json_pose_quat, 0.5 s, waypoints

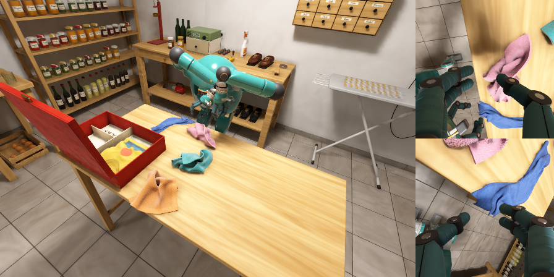R 376 82 46, 37 -44 -82, 52 -63 58, 45, tips 0 -32 145, 12 30 147, -12 30 146. L 443 273 139, -1 -1 -100, 99 -17 -1, 35, tips 0 27 145, 12 -25 147, -12 -26 147. Base. Camera 1271 660 714, -68 -37 -63, -51 86 5
{"right": {"position": [0.376, 0.082, 0.046], "rotation": [0.285, 0.896, 0.324, 0.106], "gripper": 0.045, "thumb": [0.000, -0.032, 0.145], "index": [0.012, 0.030, 0.147], "middle": [-0.012, 0.030, 0.146]}, "left": {"position": [0.443, 0.273, 0.139], "rotation": [0.000, 0.765, 0.644, -0.005], "gripper": 0.035, "thumb": [0.000, 0.027, 0.145], "index": [0.012, -0.025, 0.147], "middle": [-0.012, -0.026, 0.147]}, "base": [0.000, 0.000, 0.000]}

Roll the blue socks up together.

{"right": {"position": [0.387, 0.050, 0.011], "rotation": [0.367, 0.819, 0.401, 0.182], "gripper": 0.048, "thumb": [0.000, -0.034, 0.145], "index": [0.012, 0.032, 0.147], "middle": [-0.012, 0.032, 0.146]}}
